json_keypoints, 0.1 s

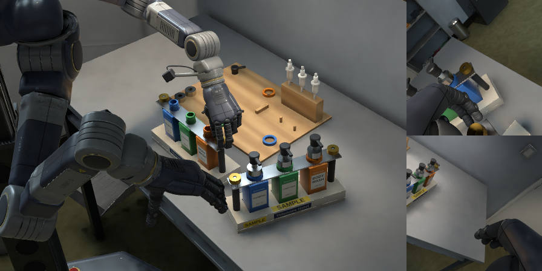R 270 -521 384, 0 0 -100, 98 20 0, 96, tips 15 -12 123, 21 106 124, 4 106 125, -13 107 122, -28 104 102. L 418 -65 145, 0 1 -100, -18 98 1, 33, tips 15 -23 124, 24 -70 125, 6 -71 126, -9 -40 66, -21 -39 59. Base. Camera 212 -1287 1160, 10 77 -63, 98 -19 -7
{"right": {"points": [270.6, -521.8, 504.0, 213.5, -532.8, 384.1, 327.2, -509.9, 384.0], "thumb": [14.9, -12.1, 123.1], "index": [21.1, 105.7, 124.2], "middle": [4.0, 106.3, 125.3], "ring": [-12.5, 106.7, 121.6], "little": [-28.1, 104.4, 102.2]}, "left": {"points": [417.9, -66.7, 264.7, 413.3, -39.4, 145.0, 423.0, -91.3, 144.4], "thumb": [15.0, -22.6, 124.4], "index": [24.0, -70.2, 125.4], "middle": [6.4, -70.8, 125.6], "ring": [-9.5, -39.9, 65.7], "little": [-21.2, -39.5, 59.2]}, "base": [0.0, 0.0, 0.000]}

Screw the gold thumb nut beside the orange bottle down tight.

{"right": {"points": [270.8, -521.8, 504.0, 213.7, -532.8, 384.1, 327.4, -510.0, 384.0]}, "left": {"points": [418.6, -66.3, 264.1, 404.7, -43.2, 144.2, 432.9, -88.2, 144.0], "thumb": [14.8, -22.4, 124.5], "index": [24.1, -69.9, 125.4], "middle": [6.4, -70.8, 125.5], "ring": [-9.5, -40.0, 64.9], "little": [-21.7, -39.5, 59.2]}, "base": [-0.1, 0.0, 0.000]}
